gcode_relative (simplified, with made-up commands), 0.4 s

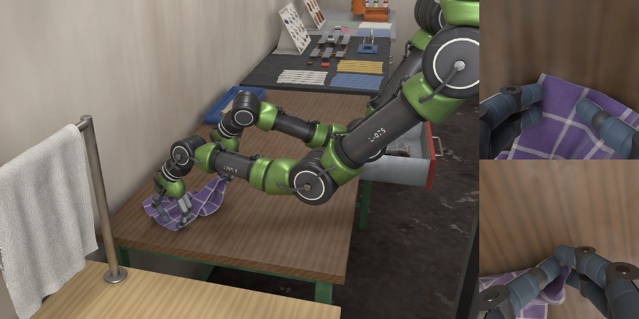R 624 -76 927, 0 0 -100, -98 20 0, 0, tips 0 -5 145, 12 5 147, -12 7 147. L 726 81 859, 0 0 -100, 100 -9 0, 29, tips 0 24 145, 12 -22 146, -12 -22 146. Base. Camera 204 1056 1585, 28 -85 -45, -95 -30 -3

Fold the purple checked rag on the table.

T2 G91 G1 X-0.1 Y0.0 Z-1.1 A0.0 B0.0 C0.0 S27.6
T2 M100 (thumb) 0.0 -1.5 -0.2
